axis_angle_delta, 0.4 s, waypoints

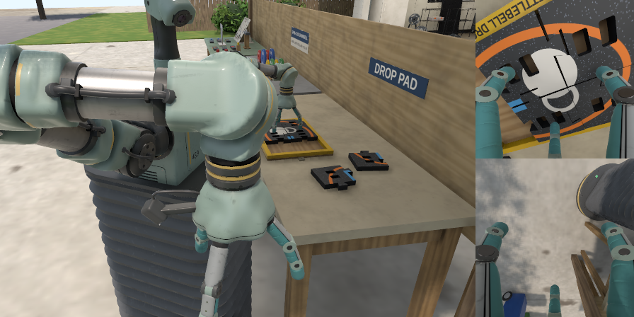R 364 -416 1158, 0 0 -100, 0 100 0, 142, tips 0 -82 147, 71 41 147, -71 41 147. L 126 758 906, 0 0 -100, -60 80 0, 130, tips 0 75 148, 63 -36 148, -63 -36 149. Base. Camera 495 -722 1498, -34 83 -45, 93 37 -2

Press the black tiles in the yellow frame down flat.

right position: 0.0 0.1 0.0; rotation: -0.99 0.10 0.11 0.1
left position: 3.3 0.7 -0.2; rotation: 0.00 0.00 -1.00 15.6; gripper: 14.0; thumb: 0.0 0.3 -0.1; index: 0.5 -0.3 -0.2; middle: -0.5 -0.3 -0.2
base: 0.0 0.0 0.0
